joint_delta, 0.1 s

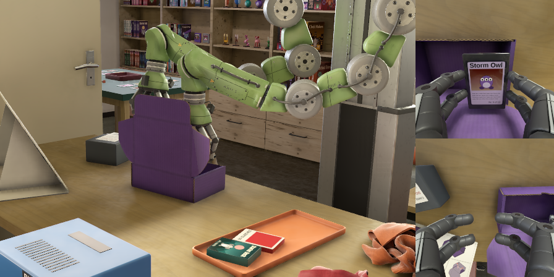R joints 38 -24 79 64 131 147 -20, 428 -413 931, 20 6 -98, -30 95 0, 30, tips 18 -23 130, 18 23 130, -18 23 131, -18 -23 130. L joints -48 20 32 58 122 145 96, 422 -183 870, -1 1 -100, -28 96 1, 67, tips 19 44 146, 18 -40 146, -18 -37 146, -18 45 146. Torso joints 692. Base. Camera 1305 1013 1283, -60 -77 -24, -79 61 2

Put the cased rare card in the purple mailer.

R500499501500500501499500i500500500m500500500r500499500 L486611404453564418586485t500490499i500510499m500519497r500483499 B500500500
